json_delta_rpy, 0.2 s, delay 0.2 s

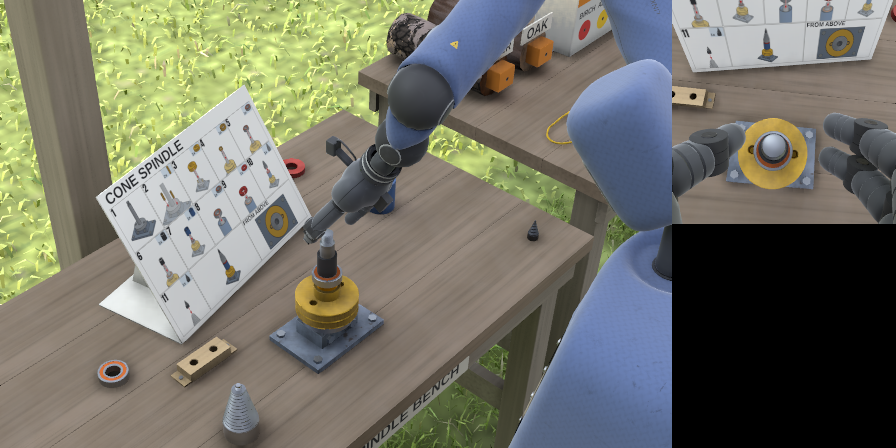R 653 -101 247, 53 0 -85, 4 -100 3, 61, tips 0 -43 176, 15 41 178, -15 41 178. Base. Camera -255 856 1297, 53 -57 -62, -73 -69 1

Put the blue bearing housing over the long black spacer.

{"arm": {"position": {"x": 18.8, "y": -43.7, "z": -10.9}, "rotation": {"roll": 0.4, "pitch": -0.3, "yaw": -1.9}, "grip": 0.44}}
